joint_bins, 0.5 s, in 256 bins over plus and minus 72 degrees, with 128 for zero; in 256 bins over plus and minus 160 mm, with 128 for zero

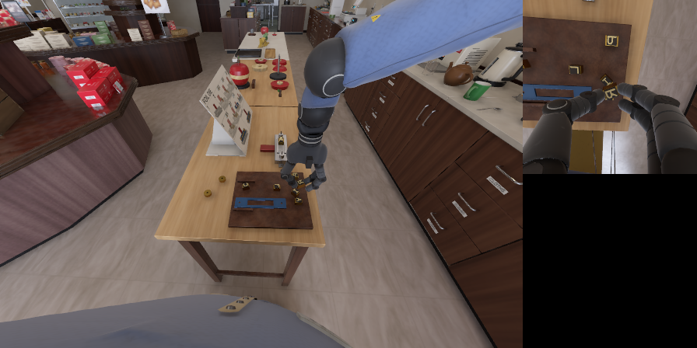R joints 127 17 -115 131 -60 18 -85, 528 0 913, 1 -3 -100, 25 -97 3, 21, tips 0 -20 176, 15 22 177, -15 26 178. Torso joints 554. Camera 131 19 1369, 65 19 -74, 28 -96 0

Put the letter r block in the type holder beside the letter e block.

123 112 123 90 122 137 130 11 128 128 128 128 128 128 128 128 128 128
